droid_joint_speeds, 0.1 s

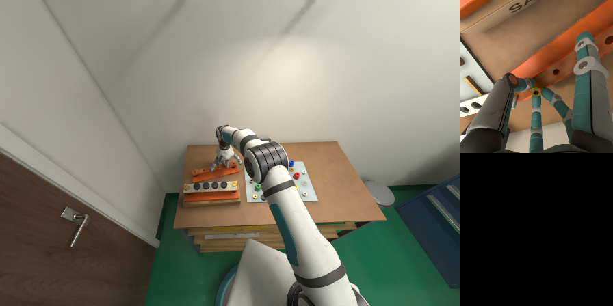R joints -44 65 59 0 56 5, 564 479 928, 0 -1 -100, 78 63 0, 19, tips 0 -17 145, 95 -31 143, 10 14 146, -10 14 146, -89 -29 145. Torso joints 796. Base. Camera 14 220 1738, 60 25 -76, 39 -92 0

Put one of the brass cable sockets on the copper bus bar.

[0.00, -0.04, 0.01, 0.00, 0.02, 0.00, 0.84, 0.000, -0.037, 0.000, 0.032, -0.011, -0.021, 0.018, 0.030, 0.001, -0.018, 0.030, 0.000, -0.040, -0.015, -0.020, 0.000, 0.000, 0.000, 0.00]
